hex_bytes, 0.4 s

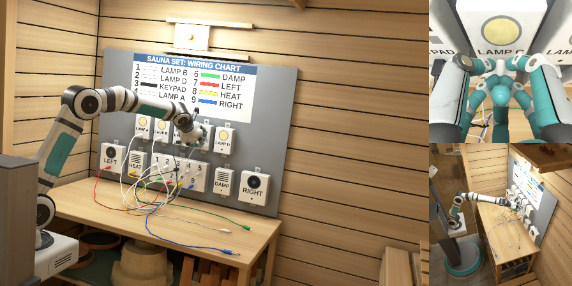R -37 327 1816, 31 56 77, 38 67 -64, 19, tips 0 -24 147, 24 -8 147, 2 7 145, 13 -17 93, -9 -1 146. Base. Camera 609, 2 17 98, 99 -11 0

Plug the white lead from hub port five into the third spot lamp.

80C7E981B800800800E45800800800800800800800800800800800800800800800800800800
